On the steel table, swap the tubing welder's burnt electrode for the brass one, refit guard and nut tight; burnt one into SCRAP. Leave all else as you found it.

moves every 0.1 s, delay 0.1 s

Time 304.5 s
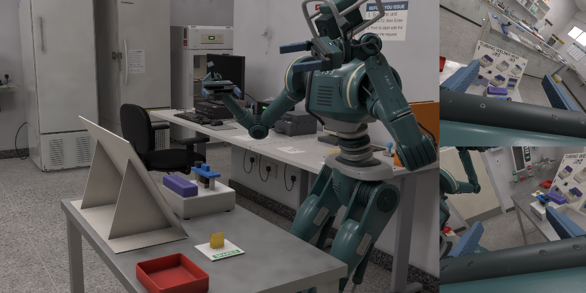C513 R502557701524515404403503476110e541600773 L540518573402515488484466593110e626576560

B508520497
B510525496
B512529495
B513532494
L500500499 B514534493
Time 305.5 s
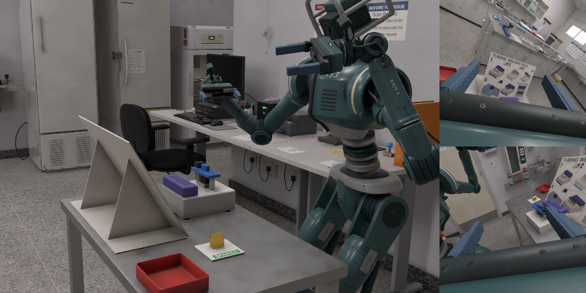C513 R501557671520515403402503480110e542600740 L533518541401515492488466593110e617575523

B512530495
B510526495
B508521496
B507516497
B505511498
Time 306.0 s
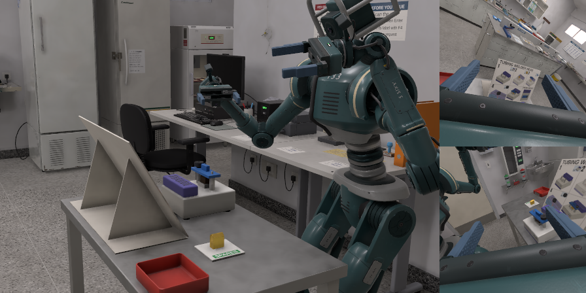C513 R499557658518515403402503482110e542600727 L529518527401515494489466593110e613575509

B502506499
hold
hold
hold
hold
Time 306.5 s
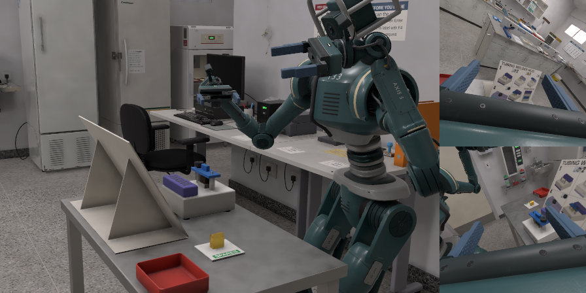C513 R499557656518515403402502482110e542600726 L529518525401515494490466593110e613575507

hold
hold
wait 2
L499497499501499502500
L497492497503498504500
L495488495504498506500
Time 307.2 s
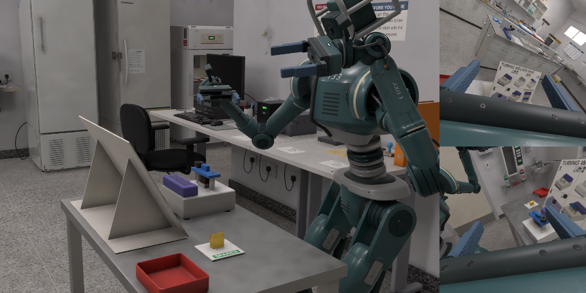C513 R499557656518515403402503482110e542600726 L528517525401513494489464593110e613576507

L494483492505497509500
L494479491506496511500e498499499
L494474490508496514500e498497499
L494470489508496516500e496498499
L495467489508496519500e494499500
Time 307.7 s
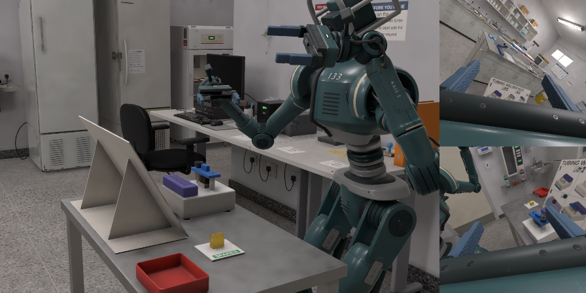C513 R499557656518515403402503482110e542600726 L525506520401494488492452587110e611574507

L497463490508497521500e494498499
L499461492508499523500e492498500
L501459495507501524500e492498499
L503459500505504525500e491498500
L505461506502506525500e492498500
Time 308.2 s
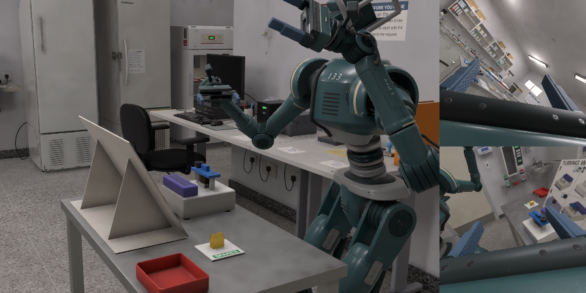C513 R499557656518515403402503482110e542600726 L524484516413454483515442580110e607572506

L507464514499509525500e492499500
L508469522497512523500e490499500
L507476530494515521500e489500501
L505484539490517518500e490500501
L502494547487519513500e489500502
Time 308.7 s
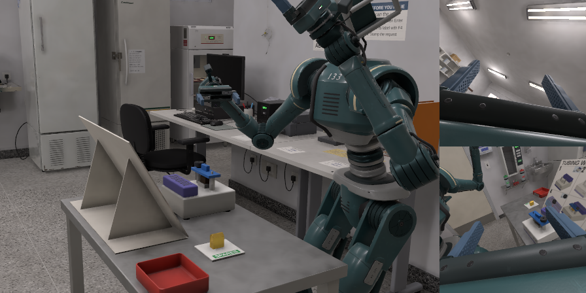C513 R499557656518515403402503482110e542600726 L527469529437423506554462575110e602571506

L499505554484521508500e488501502
L495516558481522503500e487502503
L490529561479522498500e487502503
L487541563477521492500e488501503
L485551561475520487500e488501503
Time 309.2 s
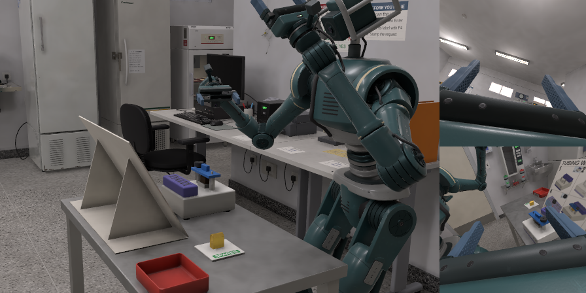C513 R499557656518515403402503482110e542600726 L524477557450429550579485559110e597572507

L482561557474517482500e487501504
L479570550474514478500e487501504
L478577542473510474500e486500504
L477581532473505471500e486499504
L477583521474500470500e487499504
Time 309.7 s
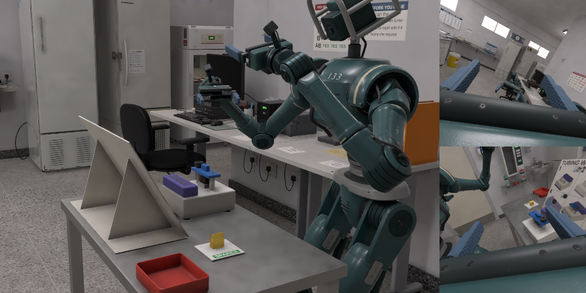C513 R499557656518515403402503482110e542600726 L513513585451482585586476545110e589573510

L479583511474495469500e487499504
L481580501475491469500e487498504
L482575491477486471500e487498505
L484568484478483473500e487499505
L487561478479480476500e488500505
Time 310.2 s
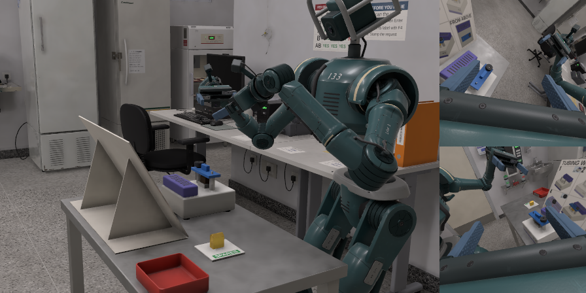C513 R499557656518515403402503482110e542600726 L502559586447552567553459574110e581573513

L490553474480478479500e488499505
L493545471482476482500e489499505
L494537470484476485500e489500506
L496529470485476488500e490499505
L498523472486477491500e491499505
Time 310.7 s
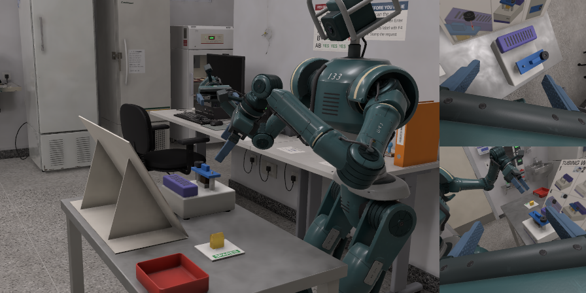C513 R499557656518515403402503482110e542600726 L498581570450583523504476597110e576573515

L499517474487479494500e492499504
L500513477489481496500e493499504
L501509480491483497500e494500503
L501505484493485498500
L501503487494488499500
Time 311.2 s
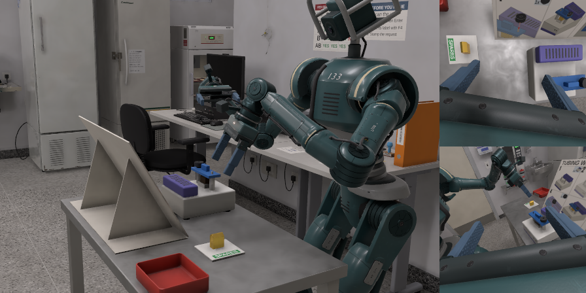C513 R499557656518515403402503482110e542600726 L498588559454588490470495595110e572573517

L501502490495492500500
L501502494497495500500
hold
hold
L500500500
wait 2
R499501496503501500460
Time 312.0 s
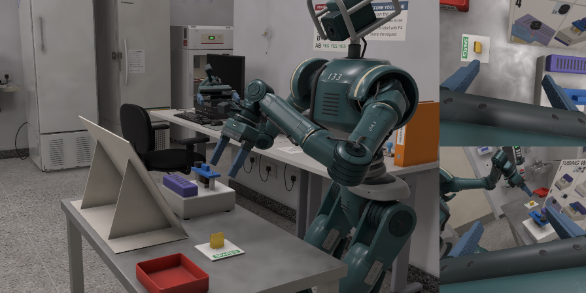C513 R499557656518515403402503482110e542600726 L499588556456588482461500592110e571573518

R497502491507502500460
R495503485512503499460
R494504481515504499460
R493506479517505499460
R492507478518505499460
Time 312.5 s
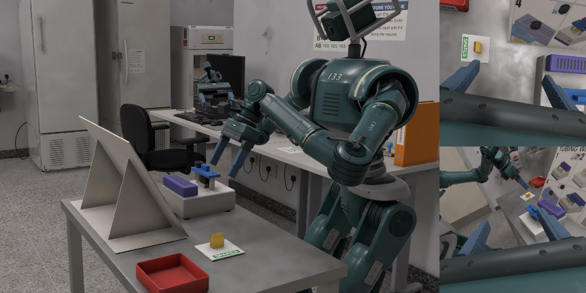C513 R497559649514533407401507488075e534592727 L499588556456588482462500592110e571573518

R492508478519505499463
R492509478519505499500
R493511478519506499500
R493511478519506500500
R493512479519505500500
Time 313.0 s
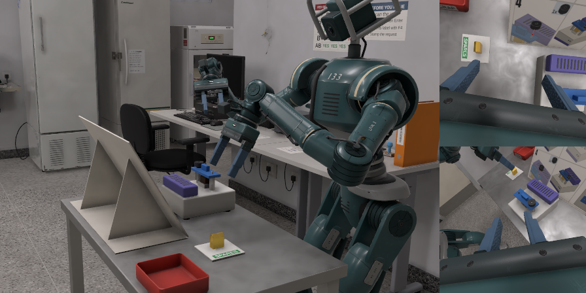C513 R493563638507560420401511499035e523583723 L499588556456588482462500592110e571573518

R493513479519505499500
R492514480519505499500
R493515480519505499500
R493516480519505499500e483473476
R493517480519506500500e484467479
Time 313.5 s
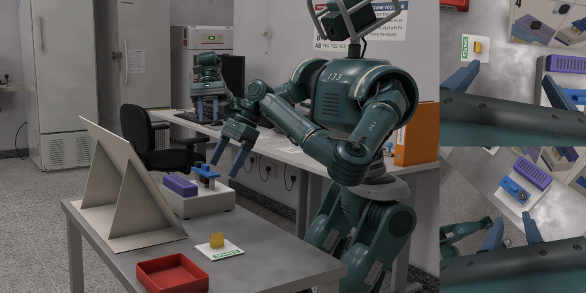C513 R489570627502584446401510512034e512572709 L499588556456588482462500592110e571573518

R493517481519506500500e486469475
R494518480518505499500e488470469
R494519480518505499500e491470469
R493519482518505500500e494471467
R494517484516504500500e497476467
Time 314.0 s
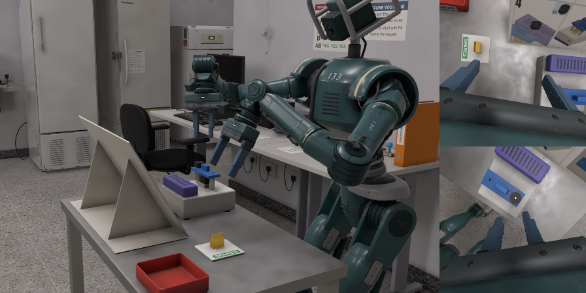C513 R485580616500597478403506525034e505556694 L499588556456588482462500592110e571572518

R495514486513504500500e500485470
R497511491509503500500e501492478
R498507494506502500500e501492485
hold
hold
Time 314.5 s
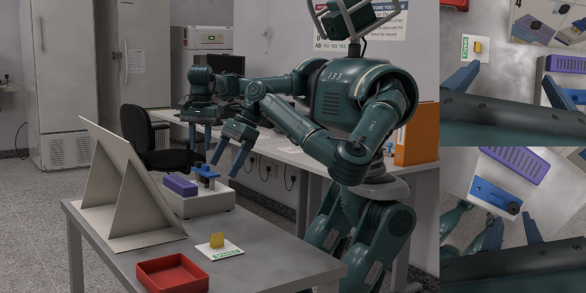C513 R483587610500600500405500532034e504547680 L499588556456588482462500592110e571572518

R500500500
hold
R500502500500499500500
R500510500500497500500
R499519499500496500500
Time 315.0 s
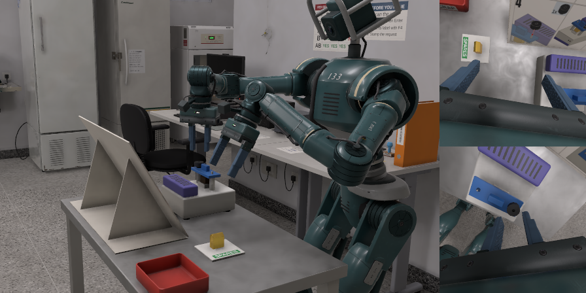C513 R483589610500600500405500530034e504548679 L499588556456588482462500592110e571572518

R499522499
R499521500500499500500
R500517500
R500512500
R500506500
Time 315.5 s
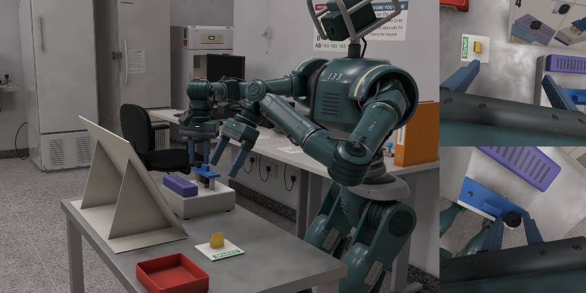C513 R483598609500600500404500528034e505552680 L499588556456588482462500592110e571572518

hold
hold
R500500501500503500485
R499500501500501500500
R499500501500481500500
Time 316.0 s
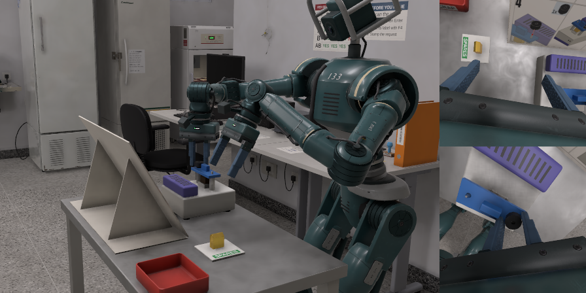C513 R482599610500600500404500530027e505553680 L499588556456588482462500592110e571572518

R500500500500458500500
R500500500500446500500
R500500500501443500500
R500500500501443500500
R499500501501443500500
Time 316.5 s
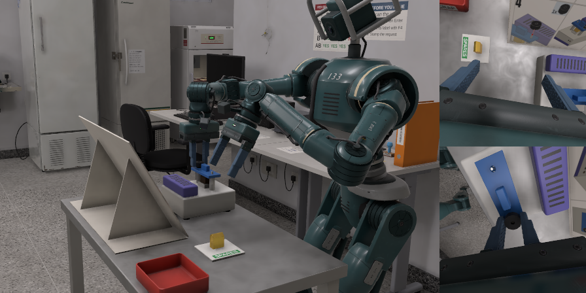C513 R482599610500600500413500451026e505551680 L499588556456588482462500592110e571572518

R499501501501443499500
R499501500501447499500
R499501500501465500500
R499501500501487500510
R499501500501517500507
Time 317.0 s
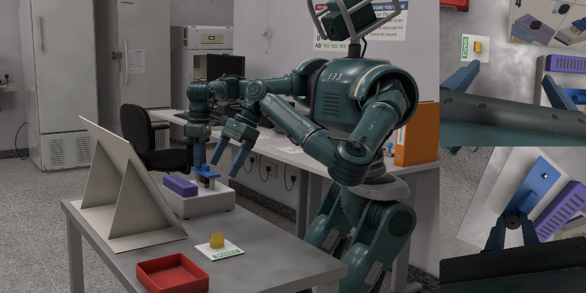C513 R482599610500600499478499403026e504550681 L499588556456588482462500592110e571572518

R500500500500543500500
R500500500500555500500
R500500501500557500500
R500500500500556500500
R500500500500556501500e501507500
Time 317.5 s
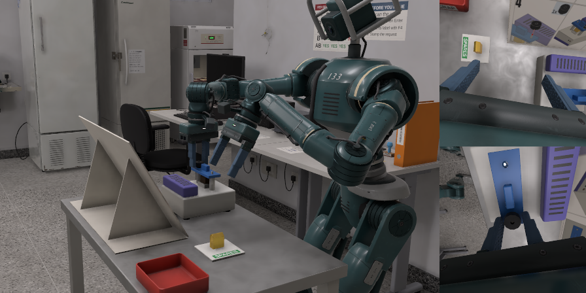C513 R482599610500600500409500458033e505551680 L499588556456588482462500592110e571572518

R500500500500557501500
R500500500499553500486
R500500500500536500500
R500500500500513500500
R500500500500482500500
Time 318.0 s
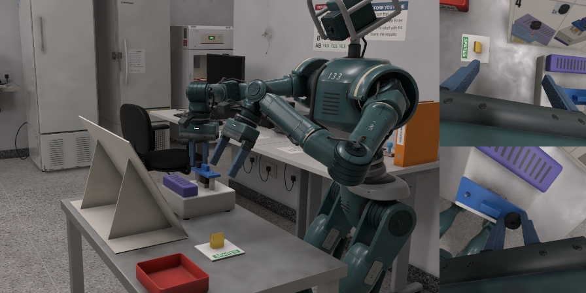C513 R482599610500600500405500530027e505553680 L499588556456588482462500592110e572572518

R500500500500457500500
R500500500500446500492
R500500500500443500500
R500500500500443500500
R500500500501443500500
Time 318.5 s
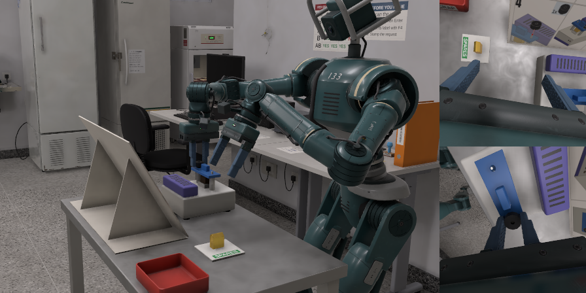C513 R482599610500600500413500451026e505551680 L499588556456588482462500592110e572572518

R500500500501444500500
R500500500501447500500
R500500500500464500500
R500500500500486500510
R500500500500517500507
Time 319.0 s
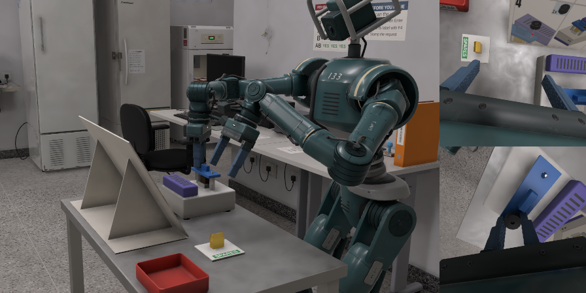C513 R482599610500600500478500403026e504550681 L499588556456588482462500592110e572572518

R500500500500543500500
R500500500500555500500
R500500500500557500500
R500500500500557500500
R500500500499556500500
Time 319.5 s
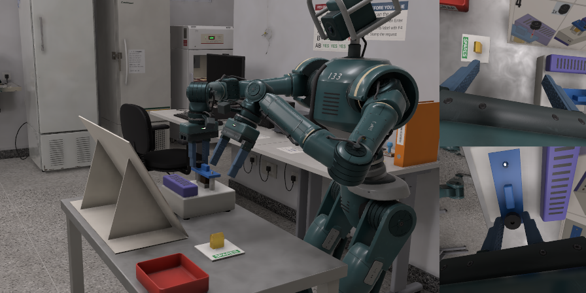C513 R482599610500600500414500450033e505550680 L499588556456588482462500592110e572572518

R500500500499556500500
R500500500500553501486
R500500500500536501500
R500500499500513500500
R500500500500483500500e500502499
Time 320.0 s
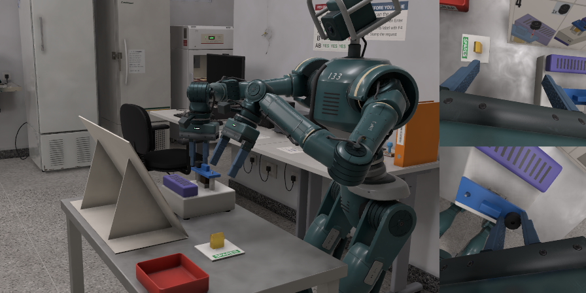C513 R482599610500600500405500530027e505552680 L499588556456588482462500592110e571572518

R500500500500457500500
R500500500500445499492
R500500500501443499500
R500500500501443499500
R500500500501444499500
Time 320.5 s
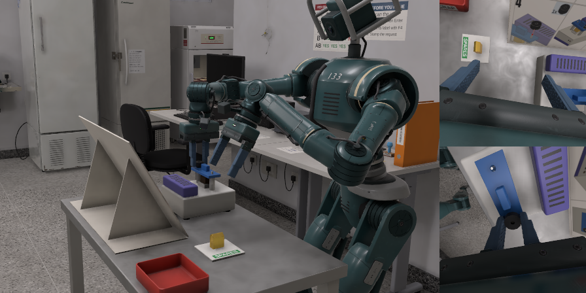C513 R482599610500600500413500451027e505551680 L499588556456588482462500592110e571572518

R500500500500444499500
R500501500501447499500
R500501500501464500500
R500501500501483500500
R500501500501494500500
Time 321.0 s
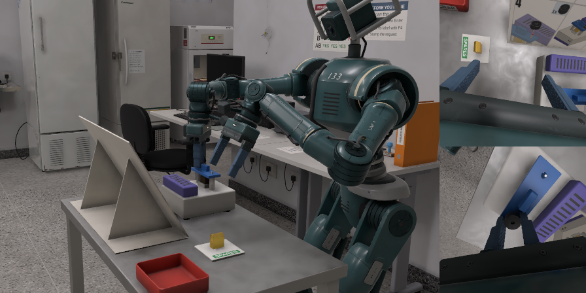C513 R482599610500600500478500402027e504550681 L499588556456588482462500592110e571572518

hold
hold
R500501500500523500510
R500501500500547500507
R500500500500556500500
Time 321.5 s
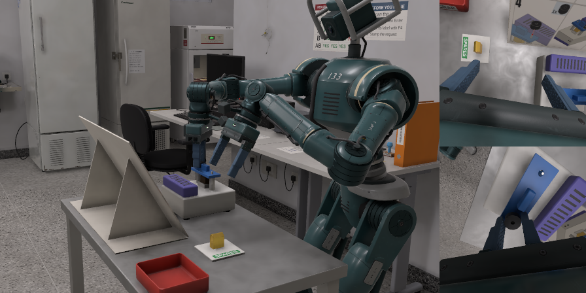C513 R482599610500600500460500408033e504550681 L499588556456588482462500592110e571572518

R500499500500556500500
R500500500500557500500
R500500500500557500500
R500500500500556500500e501507500
R500500500500553501486
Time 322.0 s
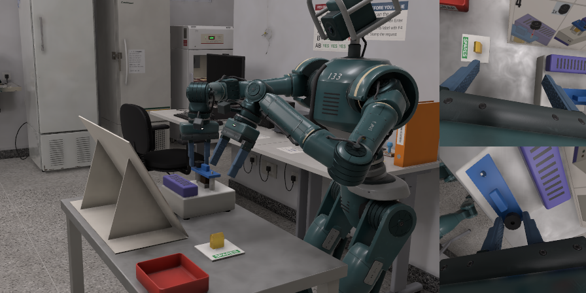C513 R482599610500600500401500488033e505551680 L499588556456588482462500592110e571572518

R500500500500536501500
R500500500500513500500
R500500500500482500500
R500500500500457500500
R500500500500445499492
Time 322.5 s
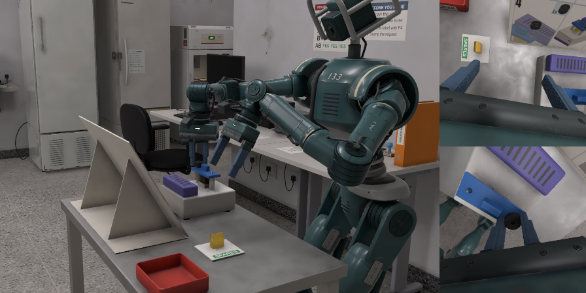C513 R482599610500600500401500510027e505552680 L499588556456588482462500592110e571573518

R500500500500443499500
R500500500500444499500
R500500500501444499500
R500500500501443499500
R500500500501447499500
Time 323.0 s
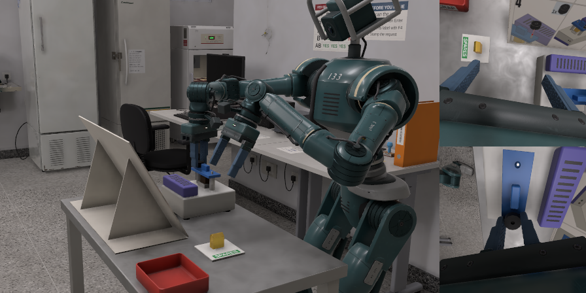C513 R482599610500600500449500414026e504550681 L499588556456588482462500592110e571573518

R500500500501464500500
R500500500501487500510
R499500500500517500507
R500500500500543500500
R500501500500555500500
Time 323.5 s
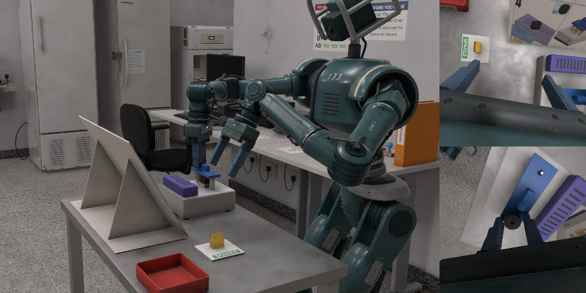C513 R482599610500600499460499408033e504550681 L499588556456588482462500592110e571573518

R500500500500557500500
R500500500500557500500
R500500500500557500500
R500500500500556500500
R500500500499553500486
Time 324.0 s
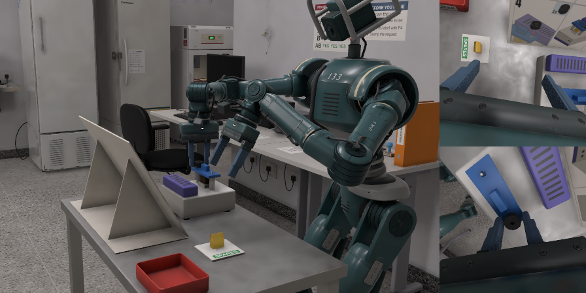C513 R482599610500600500401500488033e505551680 L499588556456588482462500592110e571573518

R500500500500536501500e501506500
R500500500500513501500
R500500500500482500500
R500500500500457500500
R500500500500445500492
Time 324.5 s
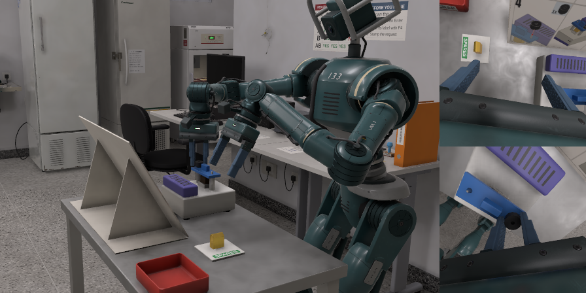C513 R482599610500600500401500510027e505553680 L499588556456588482462500592110e571572518

R500500500501444499500
R500500500501443500500
R500500500500443500500
R500500500500444499500
R500500500500447499500
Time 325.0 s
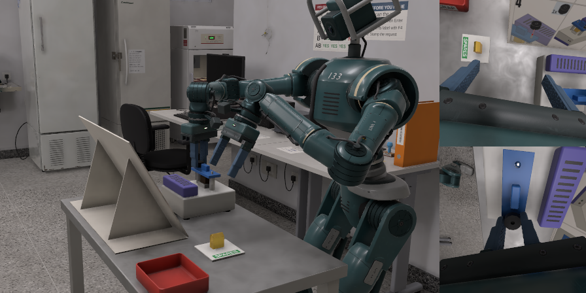C513 R482599610500600500449500414027e505550680 L499588556456588482462500592110e572572518

R500500500501464500500
R500500500501487500510
R500500500500517500507
R500500500500543500500
R500500500500555500500
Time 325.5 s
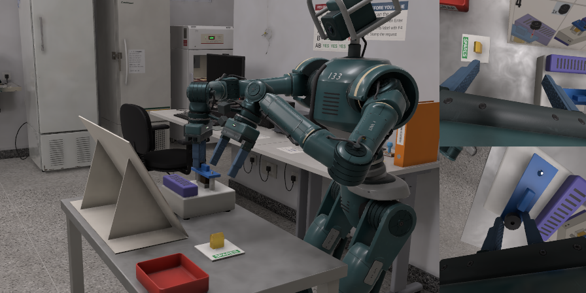C513 R482599610500600500460500408034e504550680 L499588556456588482462500592110e572572518

R500500500500556500500
R500500500500556500500
R500500500500557500500
R500500500499557501500
R500500500499553501486
